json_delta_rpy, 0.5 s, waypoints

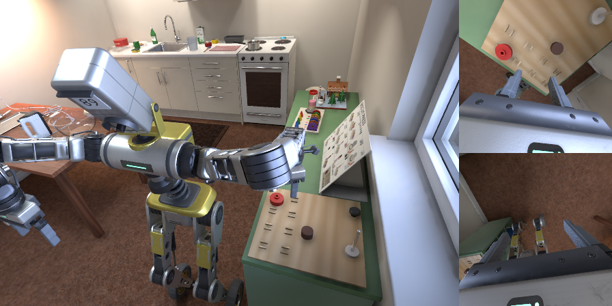R 372 -155 306, 0 0 -100, 0 -100 0, 110. L -70 456 202, 0 0 -100, 89 45 0, 54. Base. Camera 574 522 831, -74 -32 -59, -33 94 -10

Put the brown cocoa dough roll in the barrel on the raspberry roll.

{"right": {"position": {"x": 0.5, "y": 0.0, "z": -0.2}}, "left": {"position": {"x": 41.8, "y": 79.2, "z": -125.5}, "rotation": {"roll": 0.1, "pitch": 0.2, "yaw": -17.0}}}
